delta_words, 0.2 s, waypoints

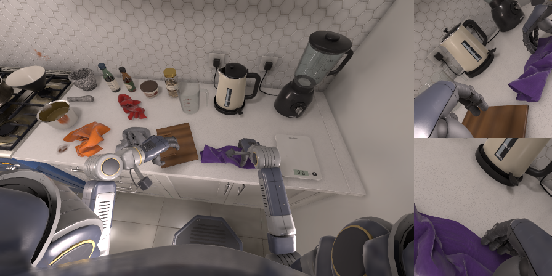R 158 646 322, -7 100 -1, 6 1 100, 79, tips 15 -1 125, 21 93 125, 4 94 125, -13 95 122, -28 95 107. L -145 540 270, 17 96 20, -60 26 -76, 60, tips 15 -9 124, 24 -85 125, 7 -85 126, -10 -40 66, -22 -39 60. Base. Head 6 57. Camera 1095, 0 84 54, 100 0 0

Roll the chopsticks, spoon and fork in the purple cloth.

R down 2 tipaway 0 close 5t500504501i500496500m500499500r500493500l500495502 L right 1 away 1 open 1t500501500i500500500m500499500r500500500l500500499 B500500500
